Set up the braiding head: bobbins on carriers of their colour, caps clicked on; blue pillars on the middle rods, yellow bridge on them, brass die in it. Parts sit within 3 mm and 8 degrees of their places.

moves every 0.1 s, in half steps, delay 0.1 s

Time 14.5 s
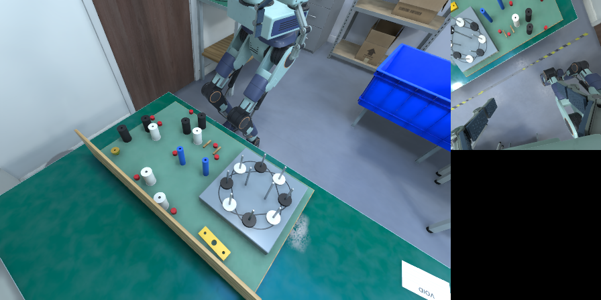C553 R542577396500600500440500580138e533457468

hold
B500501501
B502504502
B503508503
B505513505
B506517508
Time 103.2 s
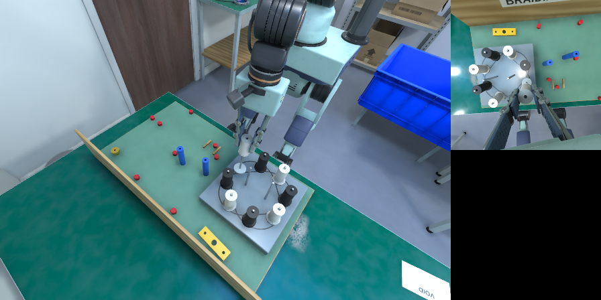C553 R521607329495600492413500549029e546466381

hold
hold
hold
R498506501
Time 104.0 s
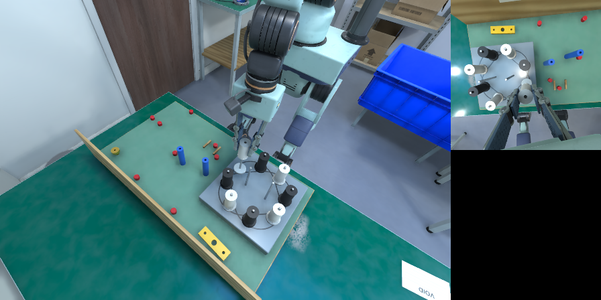C553 R521611329496600491413501549029e544468379

R500556500
R500562500
R500558500
R500542500
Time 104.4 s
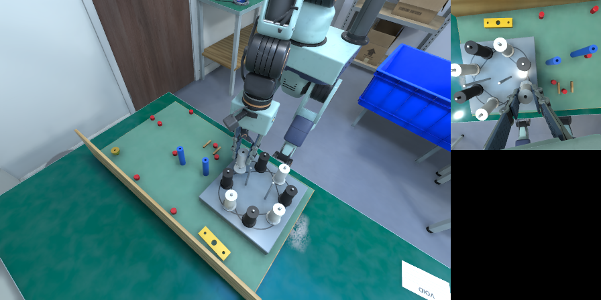C553 R521624329496600492413501549029e540476371

R500526500
R500510500
hold
hold
R500502500500500500511
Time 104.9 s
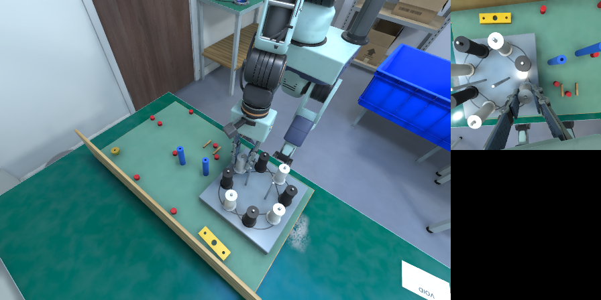C553 R521627329496600491413501549029e539478368

hold
hold
hold
R501490502
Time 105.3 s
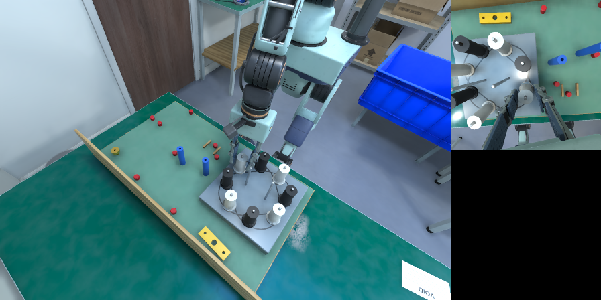C553 R521627329496600491413501549040e539478368

R500472500
R498444501
R498414501
R494410506500496500500
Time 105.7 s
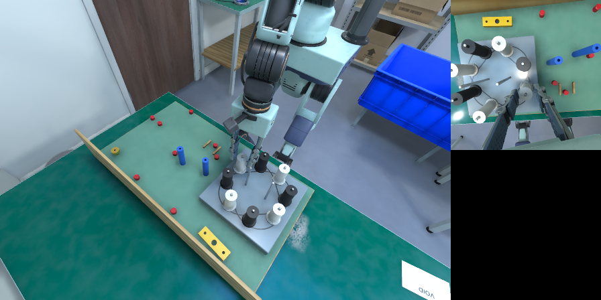C553 R521619329496600491413501549040e543471376

R482424517500490500500
R477454520500482500500
R480482515498472501500
R483500512496464499500
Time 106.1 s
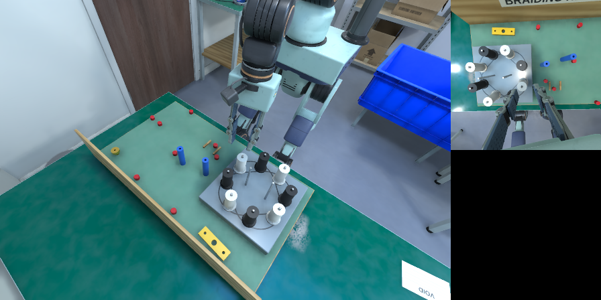C553 R518605332496599490409501542040e544465385

R483508512496464499500
R482514515496464499500
R482518515496464499500
R479522518496464499500
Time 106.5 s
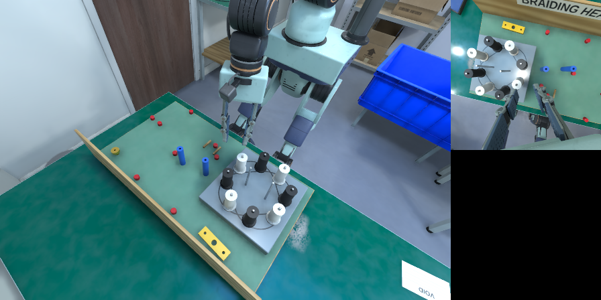C553 R514606335499599487401502517040e537466390

R479526518496464501500
R477530519496464501500
R477532519496462501500
R477532520496462499500
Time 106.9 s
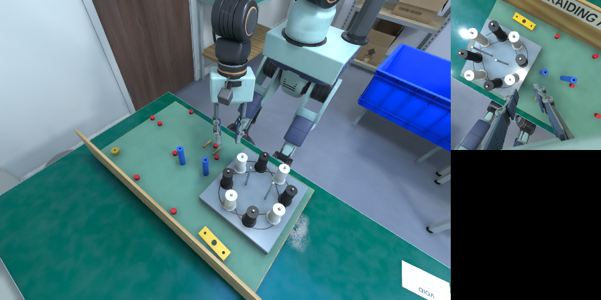C553 R509612339504599484401501486040e524471395

R479534518496464499500
R480536515496466501500
R484544514498468501500
R486554513498478501500
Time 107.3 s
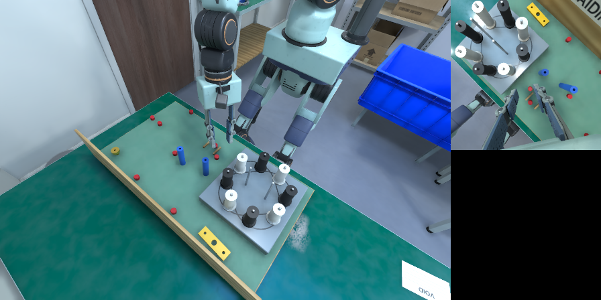C553 R505619342508598482407501462040e516476398

R488562508498490501500
R494556506
R499540503
R498522501
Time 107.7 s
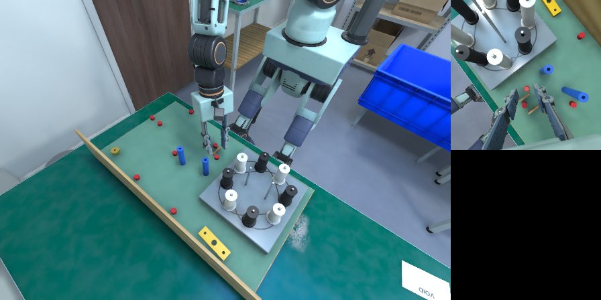C553 R503632344510598482412500452040e507486395

R500508500
hold
hold
R500510500500500500490
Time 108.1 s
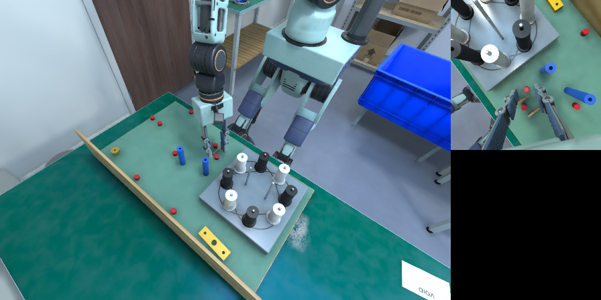C553 R503634344510598482412500453040e506487394

R500520500
R500524500
R500522500
R500518500
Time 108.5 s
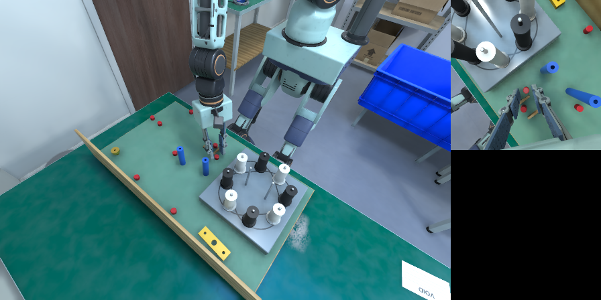C553 R503637344510598482412500453030e505490393

R500514500
R500506500
hold
hold
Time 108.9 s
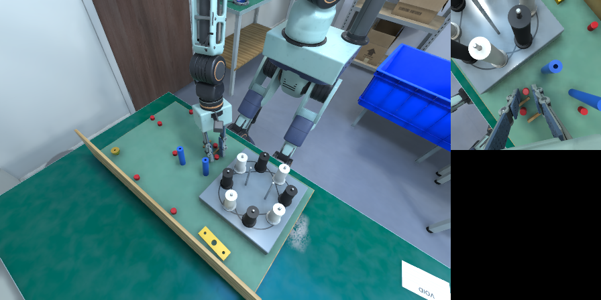C553 R503640344510598482412500453030e504492391

R500500500500500500470
hold
hold
hold
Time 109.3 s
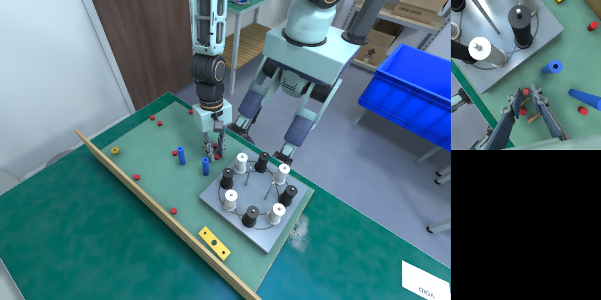C553 R503640344510598482412500453019e504492391

hold
hold
R500490500
R500474500
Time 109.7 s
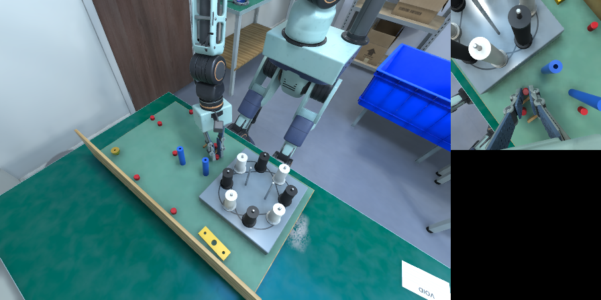C553 R503640344510598482412500453016e504492391

R501448502
R502420499
R503400497
R508398491
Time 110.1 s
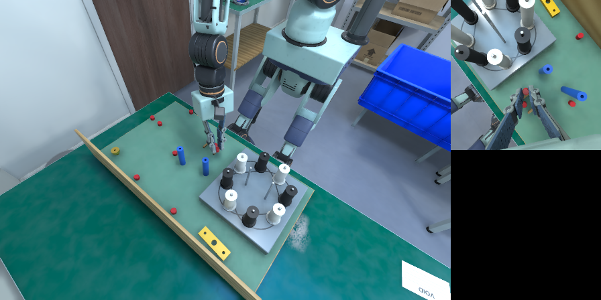C553 R503627344509598482412499453015e509484396

R516404480501504497500
R527416463501512497500
R539438447500520500500
R549460433500528500500
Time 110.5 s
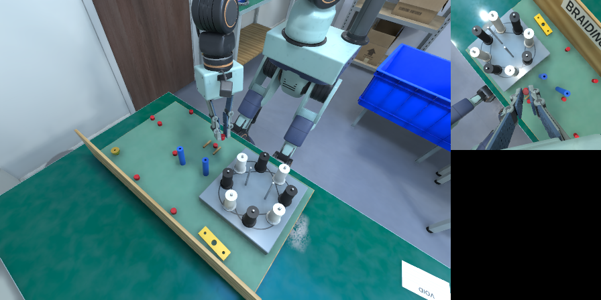C553 R508606337508598482408500460015e523470401

R556480424499534498500
R560492416499534498500
R562498415498534501500
R564498415498534501500
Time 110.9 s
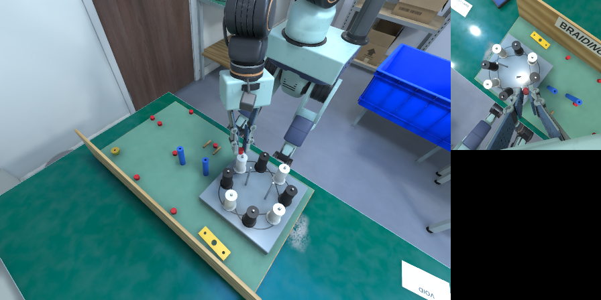C553 R519604322505598481402501481015e531468392

R564498415500534500500
R563498413500534500500
R564500415498534501500
R562502417498534501500
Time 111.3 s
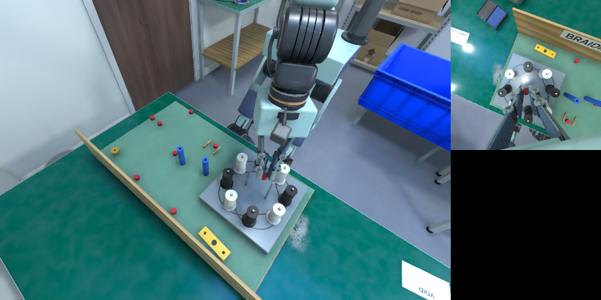C553 R532603304499598481400500507015e542470377

R549514434500528500500
R529532461500516500500
R511540483
R502532495
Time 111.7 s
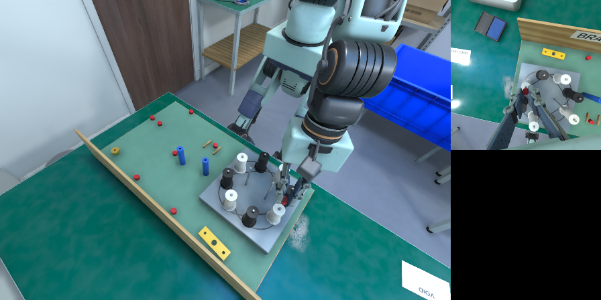C553 R541609292496598481403500523015e552476364

R500520500
R501510502
R500506500
R500502500
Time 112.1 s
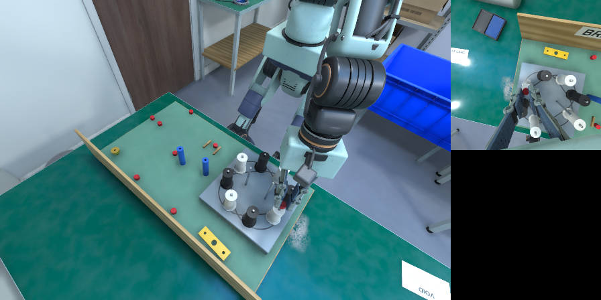C553 R542612292496598481403500523015e552478363

hold
hold
R498508501
R498514501498500501500
R500518500
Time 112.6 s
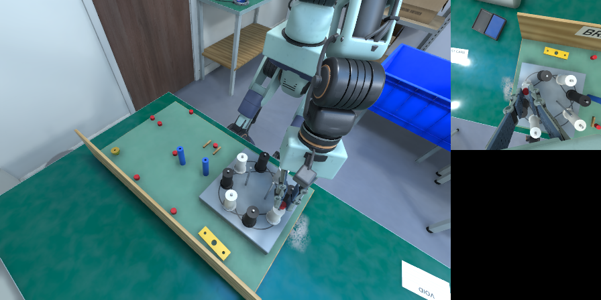C553 R541613292496598481403500523015e552478362

R500518500
R500520500
R500524500
R499522498
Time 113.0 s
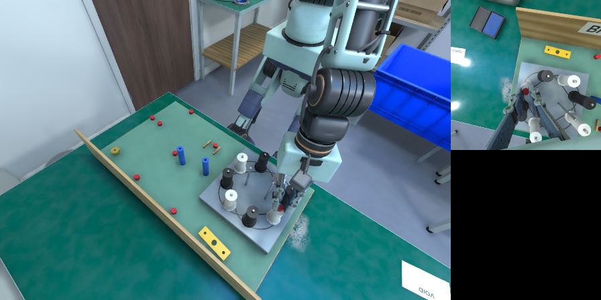C553 R541617292496598480403500523015e552480360

R499528498
R499528498
hold
hold
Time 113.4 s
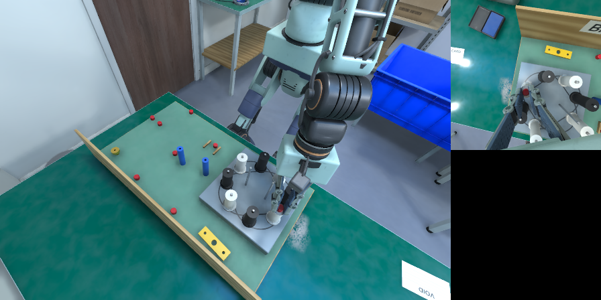C553 R541618291495598479403500523016e552481359

R500508500
R501498502
R501494502
hold
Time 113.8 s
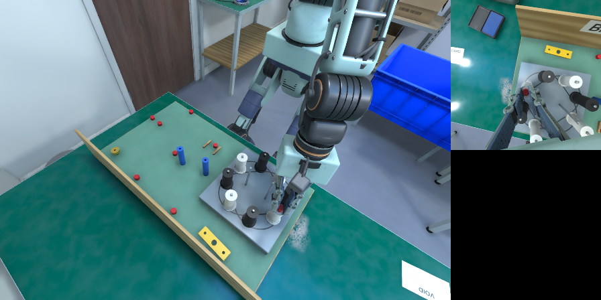C553 R541618291495598480403500523015e552481360

hold
R501494502502500499515
hold
hold
hold
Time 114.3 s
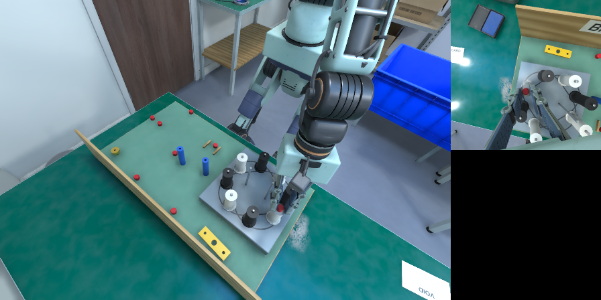C553 R541617292496598481403500523028e552480360

R500492500
R498476501
R484458501500504500500
R459444504500508500500
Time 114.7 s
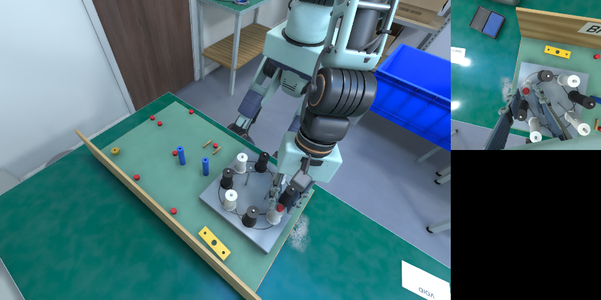C553 R541615292496598481403500523031e552479361

R430452505500512500500
R410480508500518500500
R398504510500520500500
R394512511500520500500
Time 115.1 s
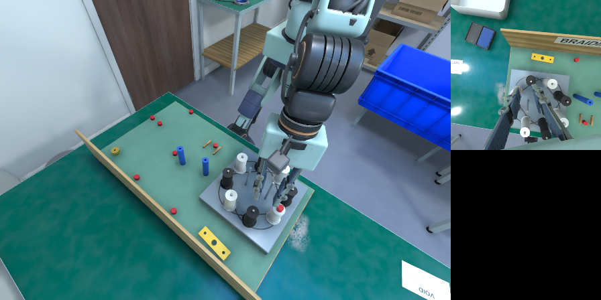C553 R528606293494598481405500532031e547476366

R396512510500520500500
R397512508500520500500
R395512509500520500500
R396512510500520500500
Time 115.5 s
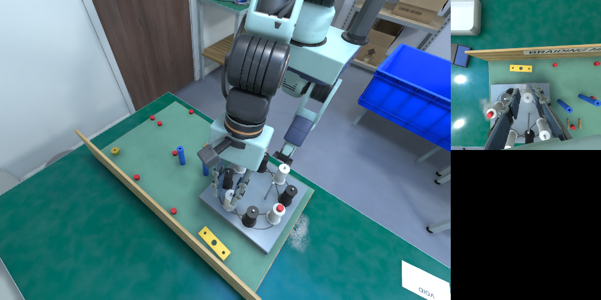C553 R505608294492598482411501546031e537481366

R398520510501522502500
R403534508501524502500
R418556507500520500500
R439574506498510501500
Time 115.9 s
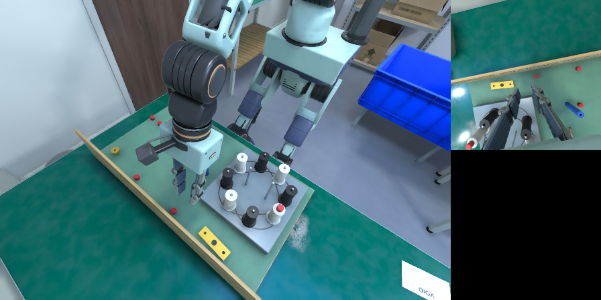C553 R481615297489598485421500561031e525492363

R461580503
R481572500
R496556499
R500536500
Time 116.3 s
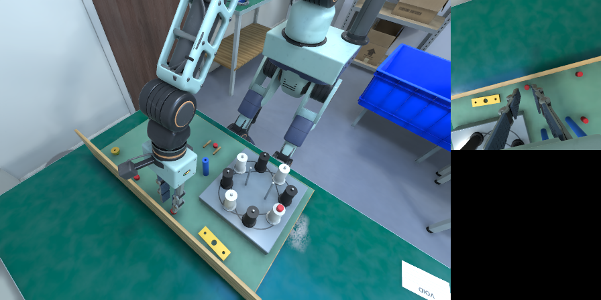C553 R474629297489598485423501563031e520502361

R500520500
hold
hold
hold
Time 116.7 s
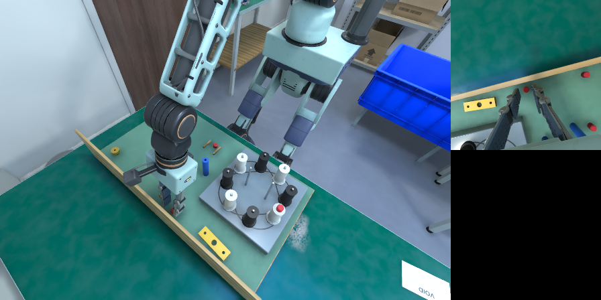C553 R473634297488598484423501563031e519505359

hold
R503510501
R503520501
R503526501
R500524500
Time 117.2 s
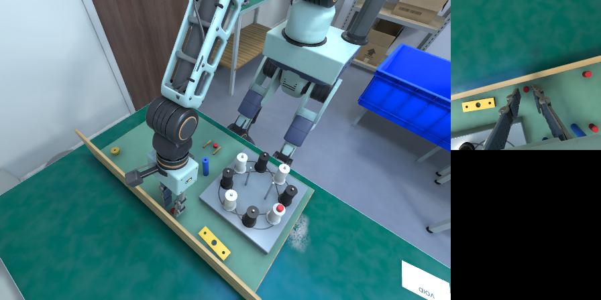C553 R474637297488598484423501563031e519507358

R500518500
R500512500
hold
hold
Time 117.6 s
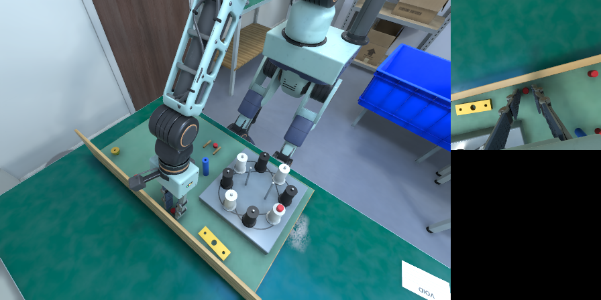C553 R474641298488598485423501563031e518509358

hold
hold
R500500500500500500469
hold
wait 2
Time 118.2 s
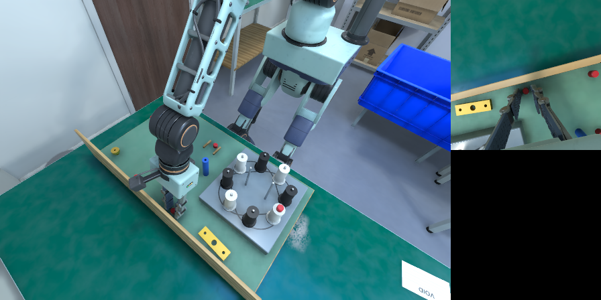C553 R474641298488598484423501563023e518509358

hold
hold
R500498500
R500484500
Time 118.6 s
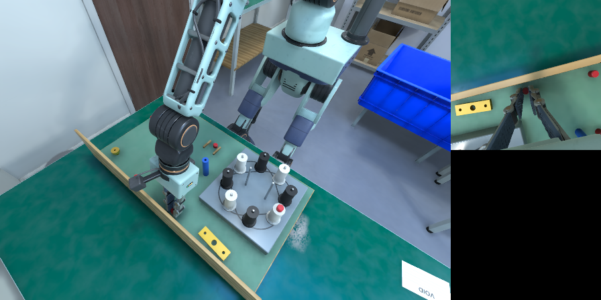C553 R474641298488598484423501563015e518509358

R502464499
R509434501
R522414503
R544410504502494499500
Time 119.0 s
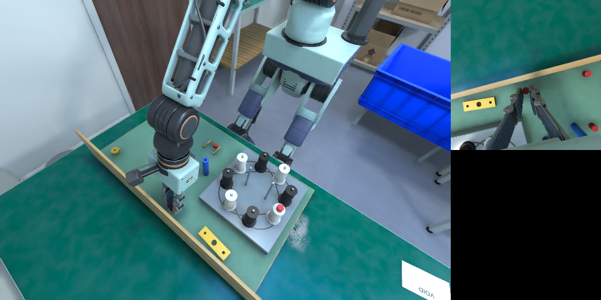C553 R475633298488598484423501563016e520503360

R563420504502488499500
R581440508502484499500
R594458508502480499500
R602470507500478500500
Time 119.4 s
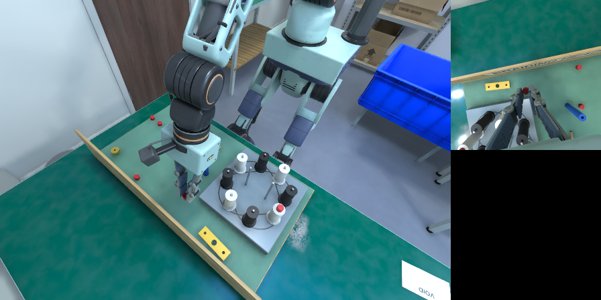C553 R490615299489598483417500556015e532485366

R604474509500480500500e539458521
R605476510501480497500e539460521
R604478509501480497500e544466517
R604478509502480499500e546468516
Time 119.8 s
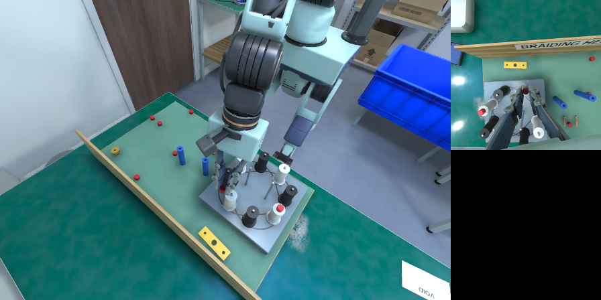C553 R509610301491598482410500544015e539477369

R604478509502480499500e546470516
R604476509501480497500
R601480510499482498500
R601488510500480500500
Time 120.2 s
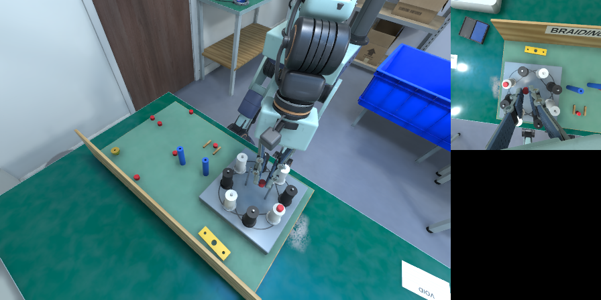C553 R532605303494598481405500530015e549471373

R596500507502480499500
R563524506502488499500
R528542503
R509540501
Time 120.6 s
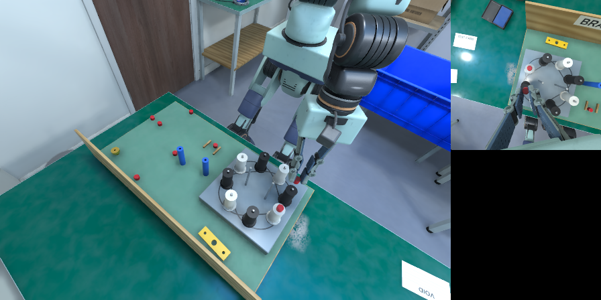C553 R551605305496598481402500518015e557468373

R502526499
R500514500
R498510501
hold
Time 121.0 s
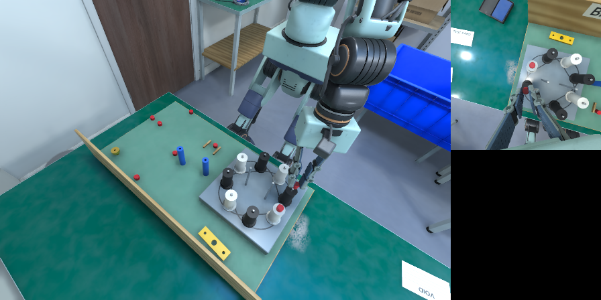C553 R552611305497598481402500518015e557471369

hold
hold
R501506497
R501514497497500499500
R499518498
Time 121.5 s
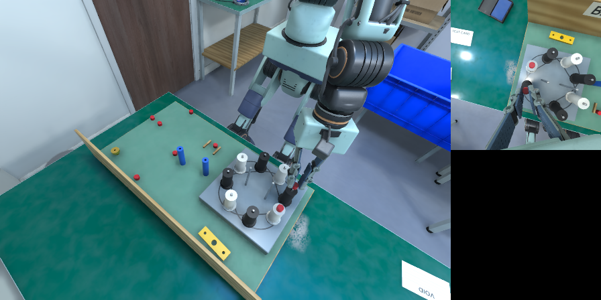C553 R552613305497598481402500518015e557472367

R500518500
R500520500
R499524498
R501522497
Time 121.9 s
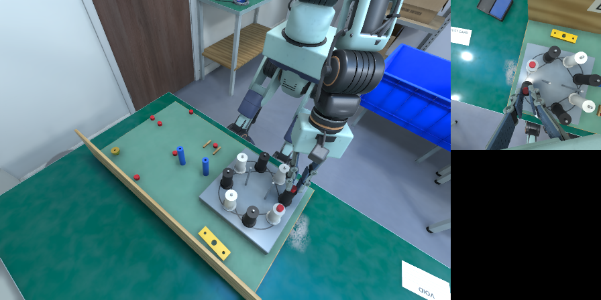C553 R552616305497598480402501518015e557474366

R501526496
R501528496
hold
hold
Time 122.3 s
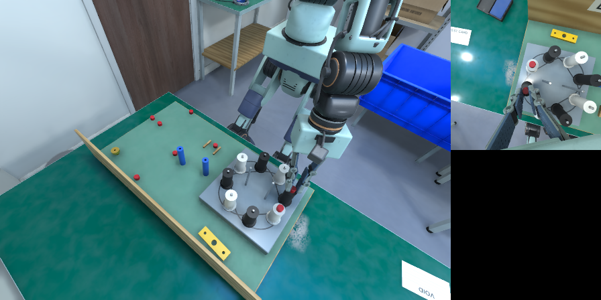C553 R552617305497598479402501518015e557474365

R499512498
R499498498
R500496500
hold
